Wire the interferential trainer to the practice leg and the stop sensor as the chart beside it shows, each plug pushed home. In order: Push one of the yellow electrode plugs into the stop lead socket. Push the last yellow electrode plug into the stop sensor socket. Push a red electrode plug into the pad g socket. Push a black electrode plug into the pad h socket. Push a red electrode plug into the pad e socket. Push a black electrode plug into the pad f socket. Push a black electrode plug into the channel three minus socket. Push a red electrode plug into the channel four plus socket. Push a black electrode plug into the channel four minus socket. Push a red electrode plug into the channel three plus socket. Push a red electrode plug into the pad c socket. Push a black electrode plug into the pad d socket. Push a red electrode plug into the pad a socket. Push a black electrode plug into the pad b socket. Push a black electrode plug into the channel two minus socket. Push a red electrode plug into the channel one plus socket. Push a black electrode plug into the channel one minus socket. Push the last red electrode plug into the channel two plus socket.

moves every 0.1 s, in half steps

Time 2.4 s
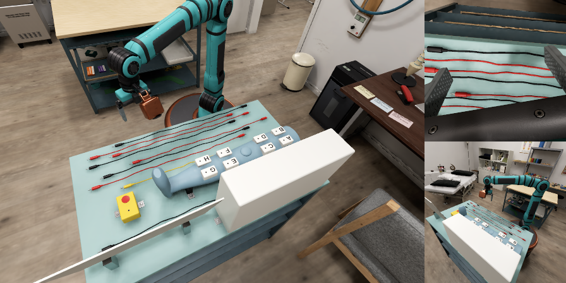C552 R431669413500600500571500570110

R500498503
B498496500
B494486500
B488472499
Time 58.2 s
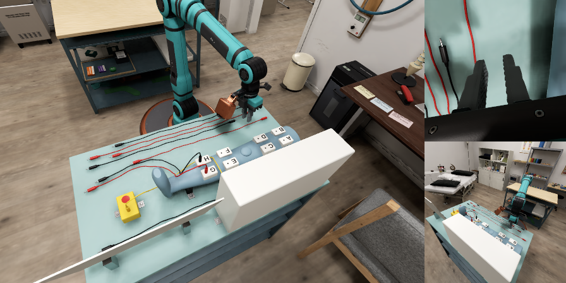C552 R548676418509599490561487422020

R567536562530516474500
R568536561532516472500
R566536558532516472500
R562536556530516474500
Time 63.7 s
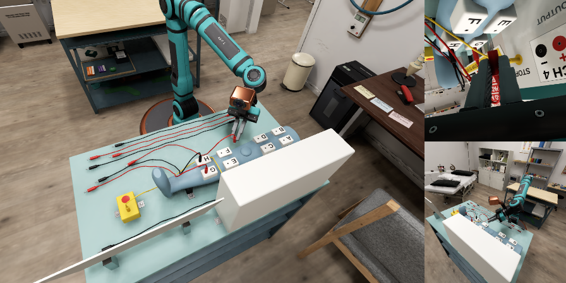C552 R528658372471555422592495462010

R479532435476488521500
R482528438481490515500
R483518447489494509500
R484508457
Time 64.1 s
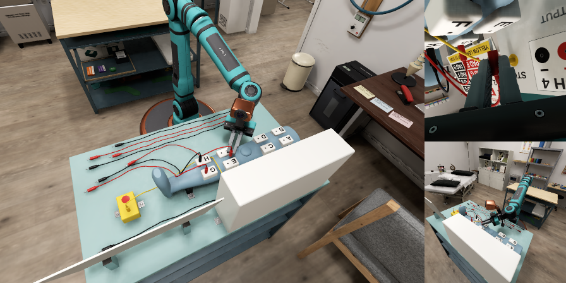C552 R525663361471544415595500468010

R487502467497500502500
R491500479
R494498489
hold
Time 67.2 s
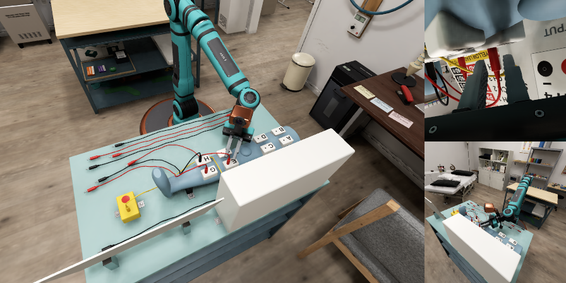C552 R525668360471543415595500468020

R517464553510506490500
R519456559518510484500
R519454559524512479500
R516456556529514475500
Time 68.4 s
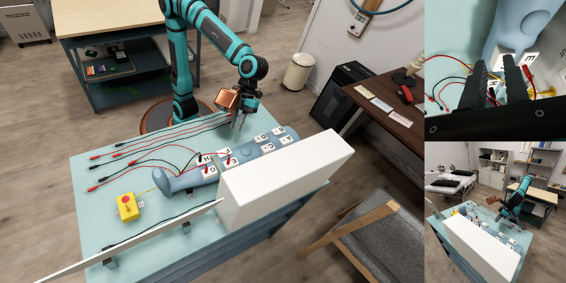C552 R530662391483587454578484440020

R494538561532516472500
R494538561532516472500
R497536561532516472500
R496536559530516474500
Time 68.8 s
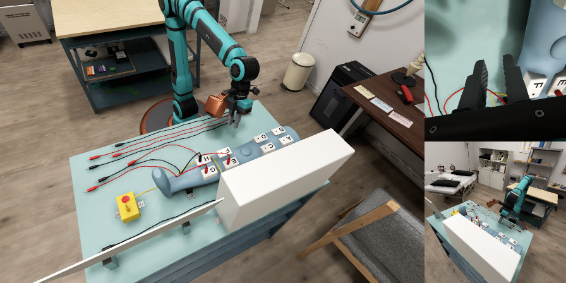C552 R530670401496596473569483429020

R497536561530516474500
R494538561530516474500
R497538561530516474500
R494538561530516474500
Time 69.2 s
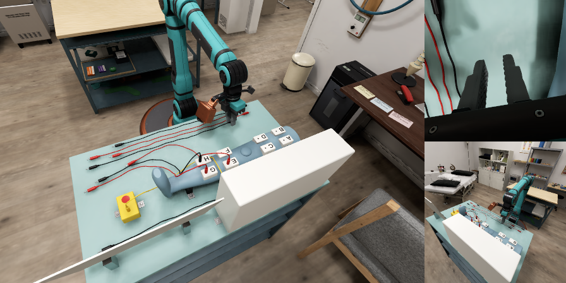C552 R529677412510599491559487420020

R496536559532516472500
R496538559532516472500
R496536559530516474500
R496534557529514475500
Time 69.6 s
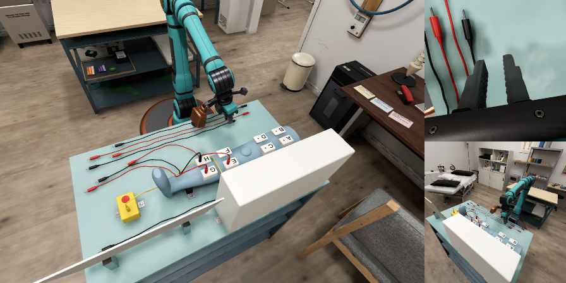C552 R529684423527596508548494413020

R497530551525512477500
R498522540520510484500
R498516527514508489500
R497506515508504494500
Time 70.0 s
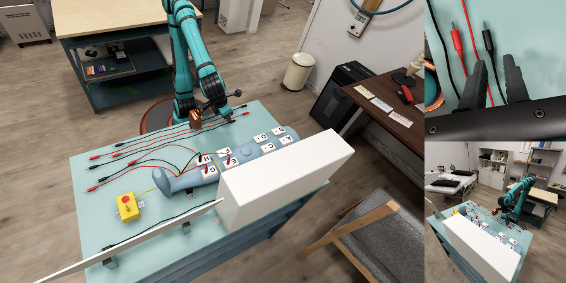C552 R529688429538591517542500409020

R498502507
hold
hold
hold
R505504506500498500495
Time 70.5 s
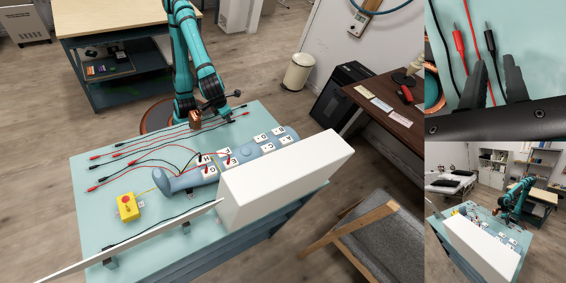C552 R529688429538591518542500409020

R510512510
R518524516500496500500
R523532520500494500500
R525536519
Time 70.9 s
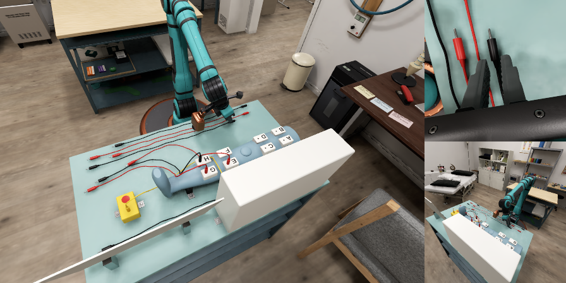C552 R532693432538591519545500411015

R522534515
R514526512
R509516508
hold
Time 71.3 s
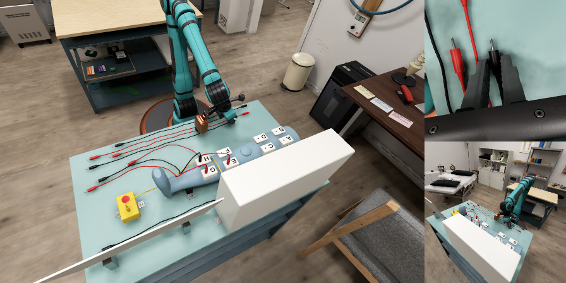C552 R535698434538591519545500411015

R501502502
hold
R498498501500498500485
R498498501
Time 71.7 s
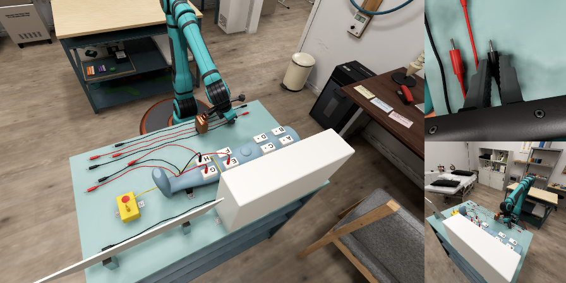C552 R535698434538591520546500411012

hold
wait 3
R498486501
R498472497497500502500
R491452489492498506500
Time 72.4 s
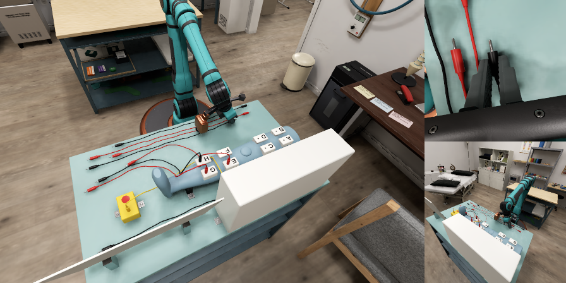C552 R535696434537591519546500411010

R487442480487494510500
R478440466480490516500
R472444455473486521500
R469448448470484526500
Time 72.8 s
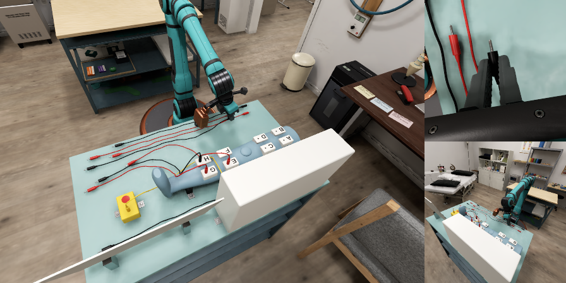C552 R532686428528595511551495414010

R469450448468484528500
R468452446467484529500
R468452446465484527500
R468452446465484527500
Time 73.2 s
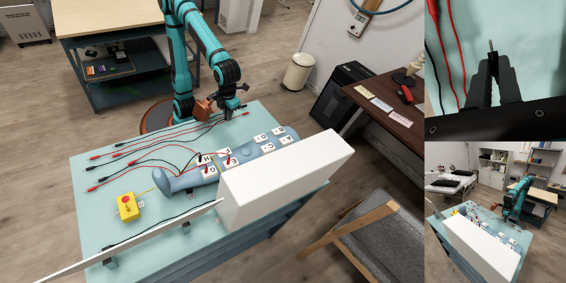C552 R526678418510599493561488422010

R469452448468484528500
R470452450468484528500
R470454450467484529500
R472454451465484527500
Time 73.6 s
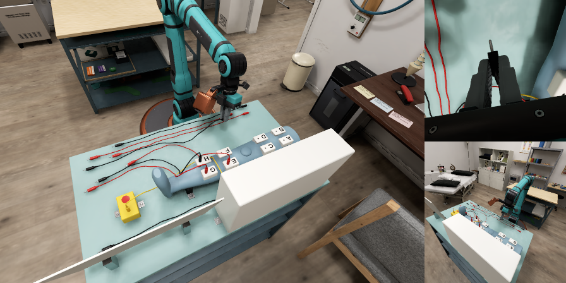C552 R521671410497597477570485430010

R469454451465484527500
R470454452465484527500
R470456452467484529500
R473456453467484529500
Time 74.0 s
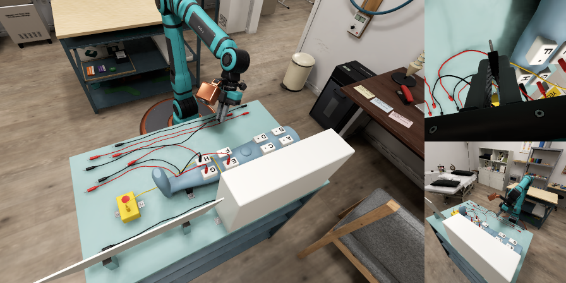C552 R515662400483587454580485442010

R474460451465484527500
R483472452465484527500
R493484452467484526500
R509504450468484528500
